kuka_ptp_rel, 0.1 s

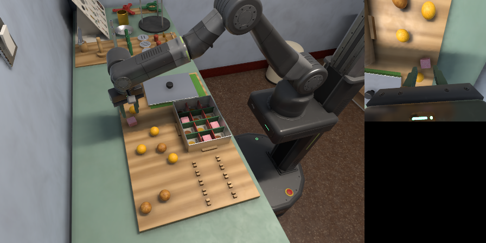R joints 1 58 51 0 71 -105, 722 -80 89, 0 0 -100, 97 23 0, 41. Torso joints 427. Base. Camera 721 536 749, -21 -61 -77, -96 28 3

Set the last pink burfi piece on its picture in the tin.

PTP_REL {A1 0.01, A2 0.46, A3 -0.08, A4 0.00, A5 -0.37, A6 -0.01}
